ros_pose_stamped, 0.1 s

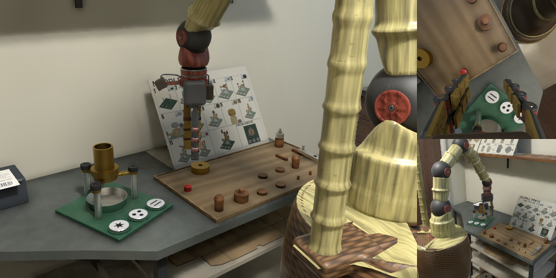R 500 181 969, 0 1 -100, -95 30 1, 62. Base. Camera -429 566 1372, 85 -39 -35, -41 -91 1
pose: {position: {x: 0.5000, y: 0.1812, z: 0.9693}, orientation: {x: -0.592, y: 0.806, z: 0.004, w: 0.000}}
gripper: {position: 0.0620}
base: {forward: 0.0000, left: 0.0000, turn_left: 0.000}

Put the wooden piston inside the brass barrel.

pose: {position: {x: 0.4791, y: 0.1206, z: 0.9517}, orientation: {x: -0.592, y: 0.806, z: -0.003, w: 0.000}}
base: {forward: 0.0000, left: -0.0001, turn_left: 0.000}
